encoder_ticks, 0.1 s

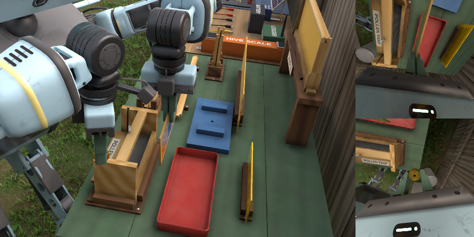R joints 139 26 -80 103 -69 104 -146, 439 -84 218, 0 0 -100, 73 -68 0, 28. L joints 148 33 -94 109 -68 93 11, 450 123 197, 6 2 -100, 90 43 6, 2. Torso joints 359. Base. Camera 855 -493 698, -43 70 -57, 82 57 8
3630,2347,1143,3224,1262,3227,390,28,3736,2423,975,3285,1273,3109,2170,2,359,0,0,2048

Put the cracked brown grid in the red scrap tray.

3630,2347,1143,3224,1263,3228,390,0,3713,2406,918,3300,1127,3061,2182,0,358,0,0,2048
